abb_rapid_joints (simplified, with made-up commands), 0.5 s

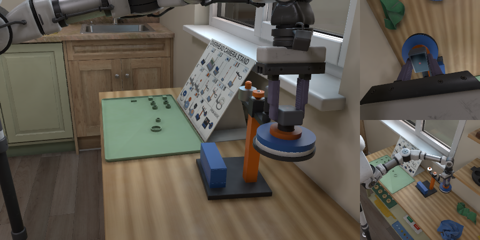R joints -16 103 94 63 72 85 -141, 859 -217 264, 2 -15 -99, -100 -6 -1, 39. Torso joints 682. Base. Camera 630 -788 492, 5 92 -39, 100 -5 1
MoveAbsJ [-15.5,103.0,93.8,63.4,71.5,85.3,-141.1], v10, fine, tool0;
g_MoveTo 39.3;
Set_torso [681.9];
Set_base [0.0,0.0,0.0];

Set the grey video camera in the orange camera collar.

MoveAbsJ [-10.3,104.7,97.5,59.1,73.7,90.0,-141.4], v50, fine, tool0;
g_MoveTo 29.4;
Set_base [-0.2,0.2,0.0];
